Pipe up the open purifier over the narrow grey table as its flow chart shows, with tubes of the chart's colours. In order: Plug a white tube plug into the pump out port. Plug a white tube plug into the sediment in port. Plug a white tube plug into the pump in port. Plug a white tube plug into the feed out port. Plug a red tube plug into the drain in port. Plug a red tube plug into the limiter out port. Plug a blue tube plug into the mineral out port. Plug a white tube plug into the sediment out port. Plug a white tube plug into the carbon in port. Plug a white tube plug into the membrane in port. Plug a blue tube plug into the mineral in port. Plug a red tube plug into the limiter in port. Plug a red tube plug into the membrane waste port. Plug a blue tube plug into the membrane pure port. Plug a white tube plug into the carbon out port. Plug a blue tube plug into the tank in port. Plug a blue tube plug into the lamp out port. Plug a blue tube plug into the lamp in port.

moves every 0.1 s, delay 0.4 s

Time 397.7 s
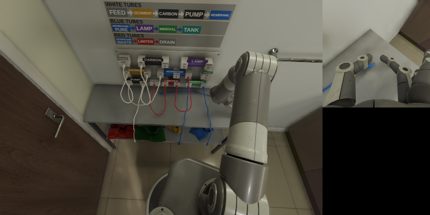C560 R616730404560570539557498418021t500477676i530625657m500521678r470625657e567591336 E522560

R498496498504517506500
R497497499503516508500
R497497500502515510500
R496499500501514512500
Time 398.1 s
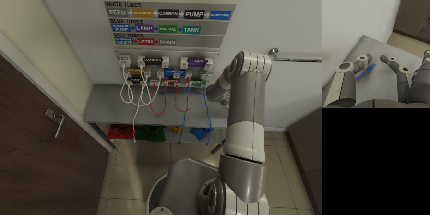C560 R617727402567567532534510407021t500477676i530625657m500521678r470625657e564592337 E522560

R496500501501513513500
R497500502501513514500
R497501503500512515500
R497502503500511515500
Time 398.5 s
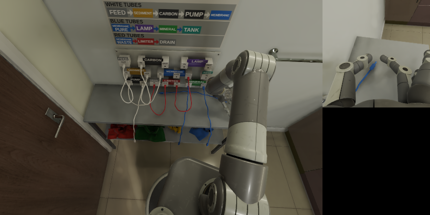C560 R615726401564574519509517402021t500477676i530625657m500521678r470625657e565590337 E522560

R497503504500511515500
R496504505500510516500
R496505506500509517500
R497506507500509517500
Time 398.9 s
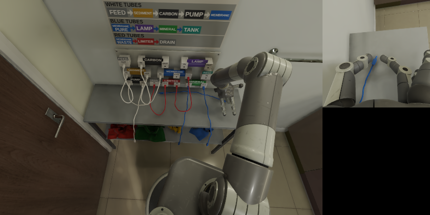C560 R613726402549587508486517403021t500477676i530625657m500521678r470625657e575590333 E522560

R497507508500508517500
R497507508500507517500
R497506507500506514500e521528490
R498505505500504511500e518526490
